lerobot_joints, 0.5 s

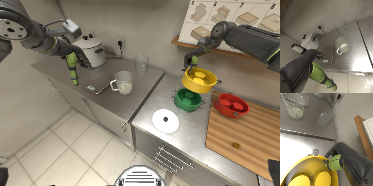R joints 110 42 -107 64 111 -71 -11, 603 -286 217, -22 -9 -97, 84 49 -23, 0, tips 16 42 123, 16 56 125, 6 45 62, -10 43 56, -22 42 51. L joints 97 56 -57 121 79 -104 58, 433 231 317, 0 0 -100, -100 0 0, 96, tips 15 12 123, 21 -106 124, 4 -106 125, -13 -107 122, -28 -104 102. Torso joints 440. Base. Head 0 46. Camera 111 6 540, 69 0 -72, 0 -100 0
{"right_j1.pos": 110.2, "right_j2.pos": 42.2, "right_j3.pos": -106.9, "right_j4.pos": 63.5, "right_j5.pos": 110.9, "right_j6.pos": -70.7, "right_j7.pos": -11.0, "right_grip.pos": 0, "right_thumb_x.pos": 15.6, "right_thumb_y.pos": 42.3, "right_thumb_z.pos": 123.4, "right_index_x.pos": 16.2, "right_index_y.pos": 56.0, "right_index_z.pos": 124.6, "right_middle_x.pos": 6.4, "right_middle_y.pos": 45.4, "right_middle_z.pos": 62.4, "right_ring_x.pos": -9.7, "right_ring_y.pos": 42.5, "right_ring_z.pos": 56.0, "right_little_x.pos": -21.9, "right_little_y.pos": 41.8, "right_little_z.pos": 50.8, "left_j1.pos": 96.7, "left_j2.pos": 56.3, "left_j3.pos": -57.1, "left_j4.pos": 121.0, "left_j5.pos": 78.8, "left_j6.pos": -104.1, "left_j7.pos": 58.5, "left_grip.pos": 100, "left_thumb_x.pos": 15.0, "left_thumb_y.pos": 12.0, "left_thumb_z.pos": 123.1, "left_index_x.pos": 21.1, "left_index_y.pos": -105.7, "left_index_z.pos": 124.2, "left_middle_x.pos": 4.0, "left_middle_y.pos": -106.2, "left_middle_z.pos": 125.3, "left_ring_x.pos": -12.5, "left_ring_y.pos": -106.9, "left_ring_z.pos": 121.5, "left_little_x.pos": -28.1, "left_little_y.pos": -104.4, "left_little_z.pos": 102.2, "t1.pos": 439.7, "forward.pos": 0.0, "left.pos": 0.0, "turn_left.pos": 0.0, "pan.pos": 0.0, "tilt.pos": 45.8}

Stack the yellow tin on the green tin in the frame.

{"right_j1.pos": 109.8, "right_j2.pos": 42.4, "right_j3.pos": -107.2, "right_j4.pos": 64.1, "right_j5.pos": 110.2, "right_j6.pos": -70.2, "right_j7.pos": -9.8, "right_grip.pos": 0, "right_thumb_x.pos": 20.1, "right_thumb_y.pos": 80.1, "right_thumb_z.pos": 99.5, "right_index_x.pos": 24.9, "right_index_y.pos": 18.4, "right_index_z.pos": 100.1, "right_middle_x.pos": 6.3, "right_middle_y.pos": 45.4, "right_middle_z.pos": 62.2, "right_ring_x.pos": -10.6, "right_ring_y.pos": 42.3, "right_ring_z.pos": 56.4, "right_little_x.pos": -21.5, "right_little_y.pos": 41.9, "right_little_z.pos": 50.7, "left_j1.pos": 96.7, "left_j2.pos": 56.3, "left_j3.pos": -57.1, "left_j4.pos": 121.1, "left_j5.pos": 78.8, "left_j6.pos": -104.1, "left_j7.pos": 58.5, "left_grip.pos": 100, "left_thumb_x.pos": 15.0, "left_thumb_y.pos": 12.0, "left_thumb_z.pos": 123.1, "left_index_x.pos": 21.1, "left_index_y.pos": -105.6, "left_index_z.pos": 124.2, "left_middle_x.pos": 4.0, "left_middle_y.pos": -106.2, "left_middle_z.pos": 125.3, "left_ring_x.pos": -12.6, "left_ring_y.pos": -106.9, "left_ring_z.pos": 121.5, "left_little_x.pos": -28.2, "left_little_y.pos": -104.3, "left_little_z.pos": 102.2, "t1.pos": 439.7, "forward.pos": 0.0, "left.pos": 0.0, "turn_left.pos": 0.0, "pan.pos": 0.0, "tilt.pos": 45.8}
